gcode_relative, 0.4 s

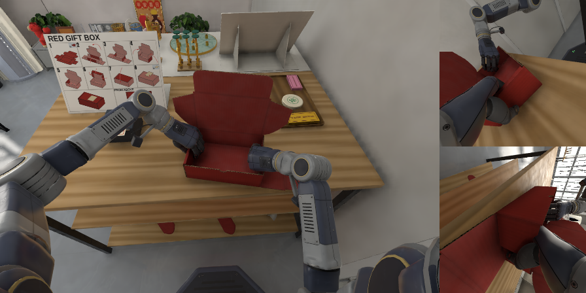R 495 -163 26, 74 -21 -64, 9 97 -21, 0, tips 15 39 124, 21 52 126, 4 49 124, -13 46 121, -28 49 109. L 523 77 24, 7 -13 -99, 36 93 -9, 5, tips 15 -39 123, 21 -61 125, 4 -59 124, -13 -57 121, -27 -59 109. Base. Head -3 52. Camera 107 -2 594, 61 -3 -79, -5 -100 0

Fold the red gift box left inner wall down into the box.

T1 M100 (middle) 0.4 -2.1 -1.5
T2 G91 G1 X10.4 Y-2.0 Z9.1 A-10.2 B-13.3 C7.1 S0.0
T2 M100 (thumb) 0.4 1.0 0.8
T2 M100 (index) 0.2 -1.5 0.5
T2 M100 (middle) 0.2 -0.1 0.7
T2 M100 (ring) -0.1 -1.1 0.4
T2 M100 (little) -0.1 1.0 0.0
